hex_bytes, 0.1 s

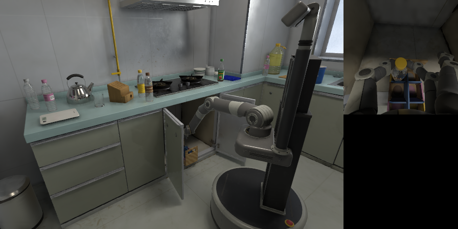R 36 982 1705, -40 64 65, 84 -3 55, 23, tips 0 -24 175, 30 99 175, 0 22 177, -30 108 171. Base. Camera 1290, -1 39 92, 100 3 0

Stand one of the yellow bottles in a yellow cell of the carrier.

7DD7FB818800800800F1F800800800800800800800800800800800800800800800
